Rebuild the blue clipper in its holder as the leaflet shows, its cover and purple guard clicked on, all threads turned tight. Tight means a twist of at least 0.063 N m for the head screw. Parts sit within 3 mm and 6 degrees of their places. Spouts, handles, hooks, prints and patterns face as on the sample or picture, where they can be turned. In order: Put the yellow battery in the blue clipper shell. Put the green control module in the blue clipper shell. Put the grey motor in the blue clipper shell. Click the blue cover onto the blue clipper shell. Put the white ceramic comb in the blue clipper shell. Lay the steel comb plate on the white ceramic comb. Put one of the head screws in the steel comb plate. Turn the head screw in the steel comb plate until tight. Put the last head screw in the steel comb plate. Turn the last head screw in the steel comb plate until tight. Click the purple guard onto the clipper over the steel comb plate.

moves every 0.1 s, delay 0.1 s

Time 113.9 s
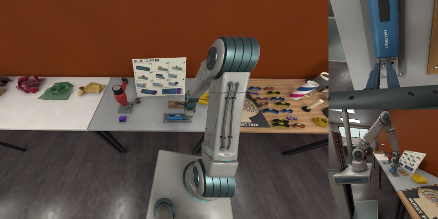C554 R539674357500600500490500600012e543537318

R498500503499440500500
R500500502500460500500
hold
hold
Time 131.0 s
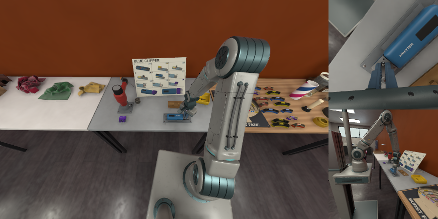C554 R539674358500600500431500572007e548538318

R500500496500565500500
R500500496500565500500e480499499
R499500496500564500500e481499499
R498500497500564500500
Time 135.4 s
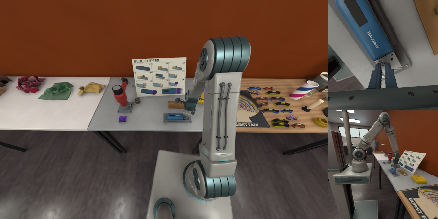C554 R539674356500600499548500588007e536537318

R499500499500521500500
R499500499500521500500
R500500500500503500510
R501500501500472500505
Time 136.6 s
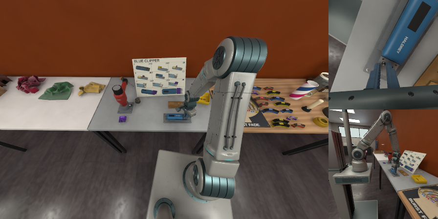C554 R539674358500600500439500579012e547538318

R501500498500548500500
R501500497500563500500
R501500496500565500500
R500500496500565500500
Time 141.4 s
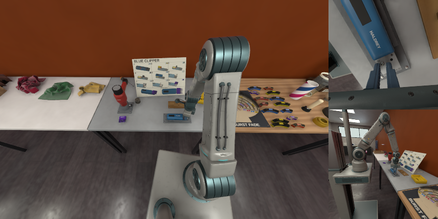C554 R539674356500600500536500593012e537537318

R501499502500463500488
R501499502500468500500
R500499500
R500500499500510500500
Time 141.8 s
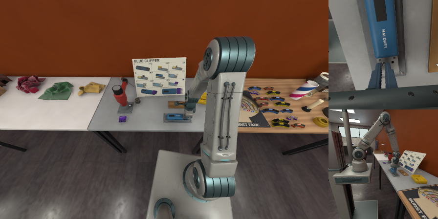C554 R539674357500600500503500600007e540537318

hold
hold
hold
hold
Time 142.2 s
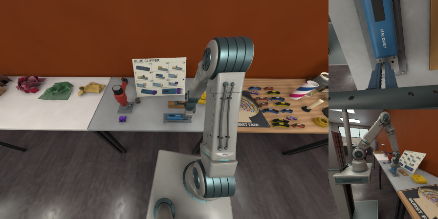C554 R539674357500600500511500599007e539537318

R499500500500510500500
R499499500500518500510
R499499500500515500505
hold
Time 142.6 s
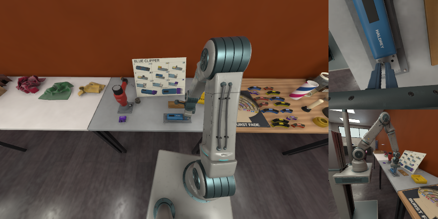C554 R539674357500600500526500597015e537537318

hold
hold
R501496503500498500500
R503492508500495500500
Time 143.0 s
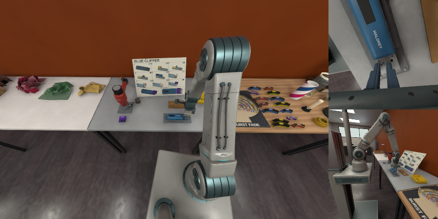C554 R539674357500600500528500596012e537537318

R506491519500488499500
R509493529500482499500
R510495536500477499500
R511496539500474499511
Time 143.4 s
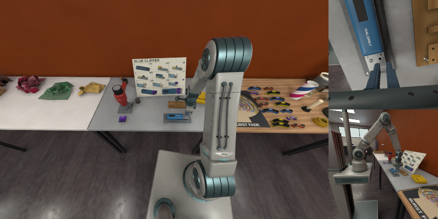C554 R542671365501600500510500600012e539537318

R509496539500473500500
R508497538500473500500
R507497536500474500500
R506497532500477501500
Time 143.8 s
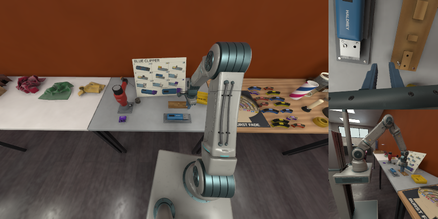C554 R545670381501600500473500596023e544542324

R504498524500483501500
R503499515500489501500
R501499507500494500500
hold
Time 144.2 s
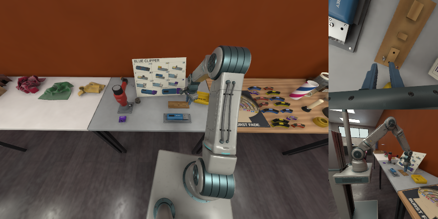C554 R546669390500600500452500588023e548547328

hold
hold
R500509500
R500518500
R500523500e505513511
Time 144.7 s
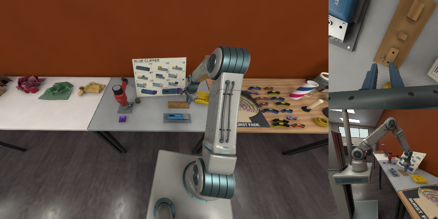C554 R546671390500600500451500587023e549548329

R500519501e505511509
R500512500e503507506
Re500503502
hold
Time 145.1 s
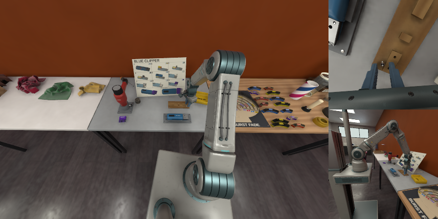C554 R546678390500600500452500587023e550552333

R500500499500500500477
hold
R500500500
hold
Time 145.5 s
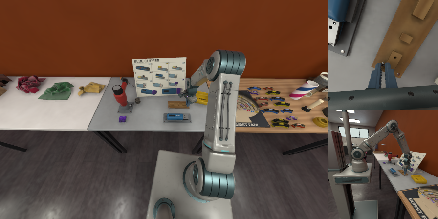C554 R546678390500600500451500587007e550552333

hold
hold
R499493496
R497487490
R492482475
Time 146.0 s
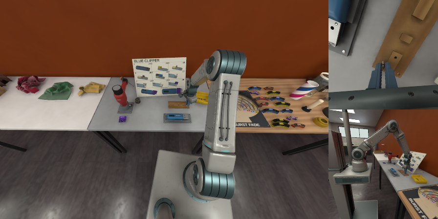C554 R546676389500600500452500587007e550552332

R488482459
R486485449
R486490448500499501500
R488497459
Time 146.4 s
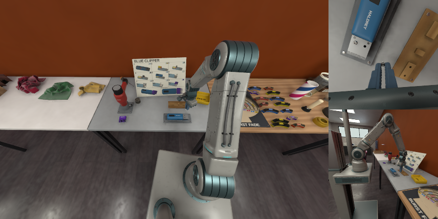C554 R542670373500600501451500587007e547541323

R491501473
R495502487
hold
hold
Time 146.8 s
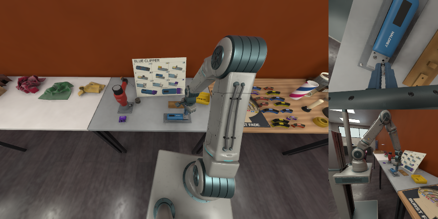C554 R539670363500600500451500587007e545536317

hold
R500501500
R500503500
R500505501
R500506501
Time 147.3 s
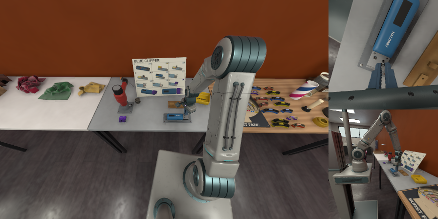C554 R539670363499600500451500587007e545536317

R500506500
R500506499
R500506500
R500506500
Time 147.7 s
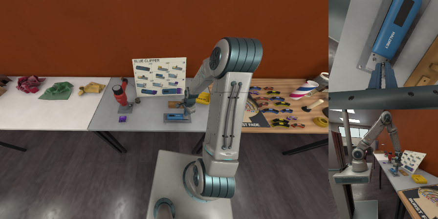C554 R539673363499600500451500587007e545538319

R500506500
hold
R500500500
hold
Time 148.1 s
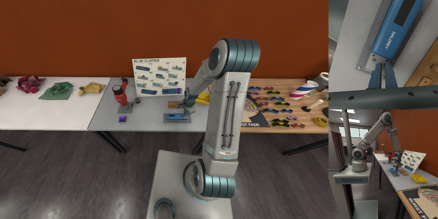C554 R539674363499600500451500587007e545539320

hold
hold
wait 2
R500500499500523500500
R501500498500547500500
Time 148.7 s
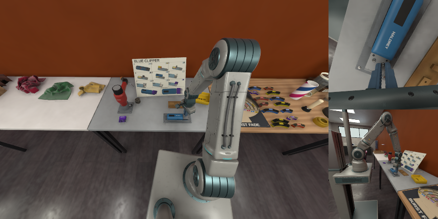C554 R539674363499600500452500588007e545539320

R500500497500560500500
R500500497500553500510
R500500499500515500505
R500501502500472500500
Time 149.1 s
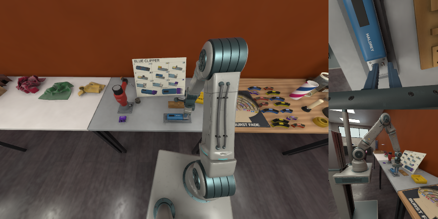C554 R539674362500600500523500597015e537538320

R501501504500446500500
R501501503500440500500
R499500503500440499500e523502502
R498499503500448499488
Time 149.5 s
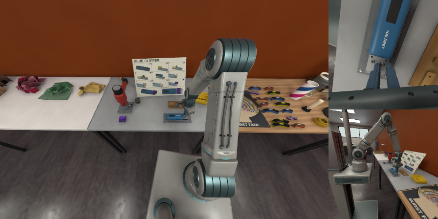C554 R539674363500600500455500589012e542539320

R500500501500486500500
R501500499500528501500
R501500498500554500500
R501500497500560500500
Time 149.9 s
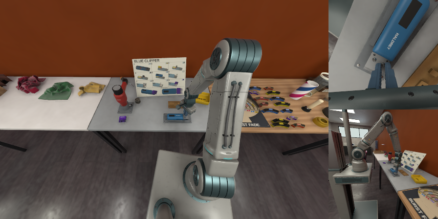C554 R539674363500600500450500587007e546539320

R500500497500560500500
R500500497500552500510
R500500499500514500505
R500500501500472500500
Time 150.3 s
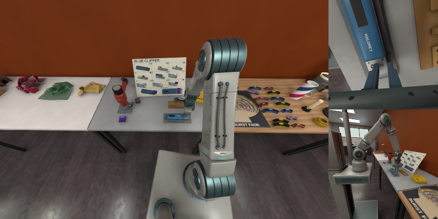C554 R539674362500600500523500597017e537538320

R500500502500446500500
R500500503499440500500
R499500503499440500500e525502502
R498500503500448500488
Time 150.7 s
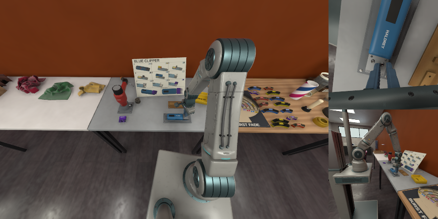C554 R539674363500600500454500589012e542539320

R500500501500486500500
R500500499500529500500
R501500498500554500500
R501500497501560500500
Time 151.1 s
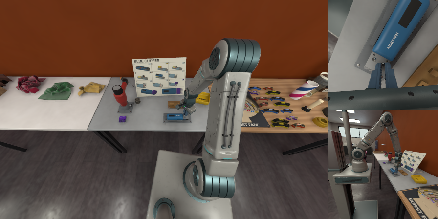C554 R539674363500600500451500587007e545539320

R500500497501560500500
R499500497500552501510
R499500499500514501505
R500500500500471500500
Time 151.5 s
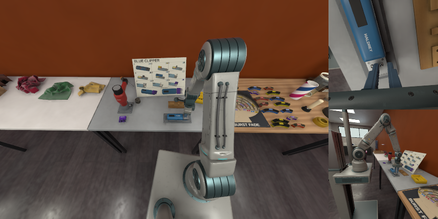C554 R539674362500600500523500597017e537538320

R501500502500446499500e522501502
R500500504500440500500
R499500504499440500500
R499500503500448500488
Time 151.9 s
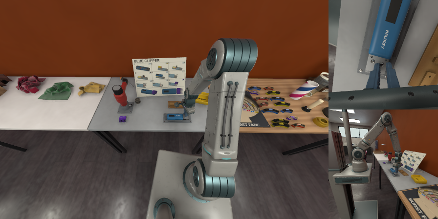C554 R539674363500600500445500584012e545539320

R499500500500486500500
R500500499500529500500
R501500497500554500500
R500500497500560500500
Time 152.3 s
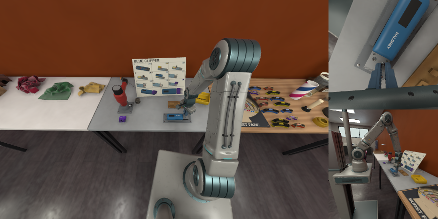C554 R539674363500600500451500587007e545539320

R499500497500560500500
R499500497500552500510
R499500499501514500505
R500502501500472500500
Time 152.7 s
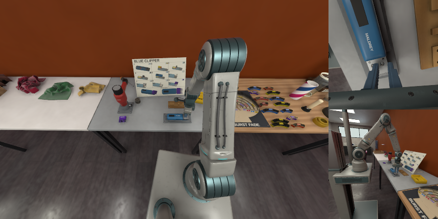C554 R539674362500600500522500597016e537538320

R501501504500447500500
R501501504500441500500e525502503
R501501504500440500500e525503502
R501501503500447500488e520503502
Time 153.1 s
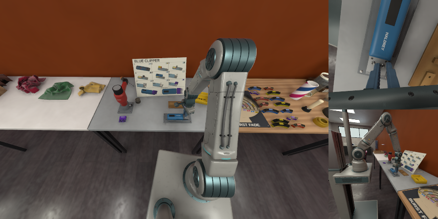C554 R539674363500600500455500589012e542539320

R500501501500485500500
R500501500501528500500
R501501498501554500500
R501501498501560500500
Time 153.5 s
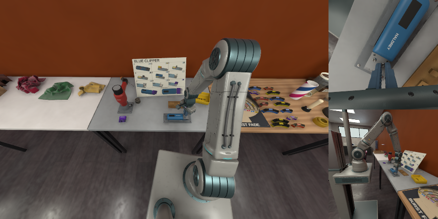C554 R539674363500600500450500587007e545539320

R500501497500561500500
R500501497500553500510e484500499
R500501499500515500505
R500501501500473500500
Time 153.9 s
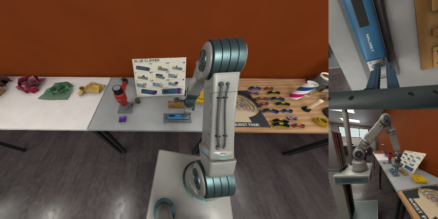C554 R539674362500600500522500598017e537538320

R500501503500447500500
R500501504500441500500
R499500504501441500500
R499500503501448500488
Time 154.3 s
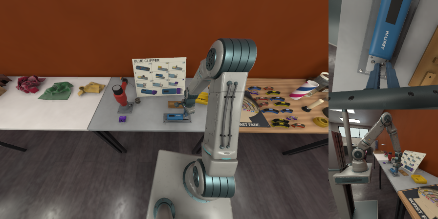C554 R539674363500600500454500589012e543539320

R500500500500486500500
R501500499500529500500
R501500498500555500500
R501500497500560500500e482499499
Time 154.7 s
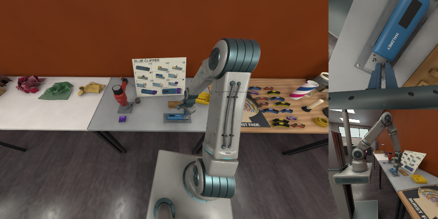C554 R539674363500600500451500587007e545539320

R500500497500560501500
R500500497500552501510
R500500499500514500505
R500500501499471500500
